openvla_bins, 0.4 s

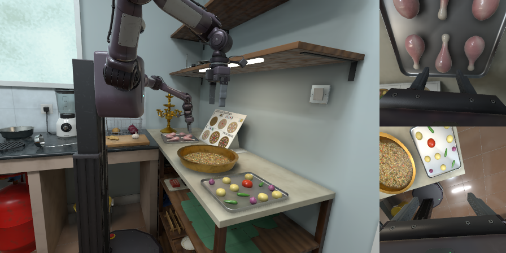R 99 -90 695, -5 98 18, 17 19 -97, 110. L -1 37 1616, 10 97 21, -20 -19 96, 60. Base. Camera 410, 5 -98 -19

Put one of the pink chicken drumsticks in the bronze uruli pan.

128 128 128 128 128 128 255 128 140 131 128 128 128 139 128 128 128
